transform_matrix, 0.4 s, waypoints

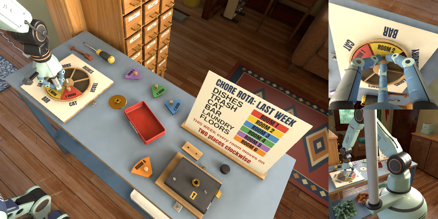R 424 191 40, 0 0 -100, 26 97 0, 11, tips 0 -12 146, 12 8 147, -12 7 146. Base. Camera 216 -438 724, 48 29 -83, 62 -78 8
matrix: -0.967 0.255 0.000 0.424 0.255 0.967 -0.004 0.191 -0.001 -0.003 -1.000 0.040; gripper: 0.011; thumb: 0.000 -0.012 0.146; index: 0.012 0.008 0.147; middle: -0.012 0.007 0.146
base: 0.000 0.000 0.000

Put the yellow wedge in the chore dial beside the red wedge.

matrix: -0.967 0.255 0.000 0.424 0.255 0.967 -0.004 0.185 -0.001 -0.004 -1.000 0.061; gripper: 0.034; thumb: 0.000 -0.025 0.146; index: 0.021 0.013 0.146; middle: -0.022 0.013 0.146
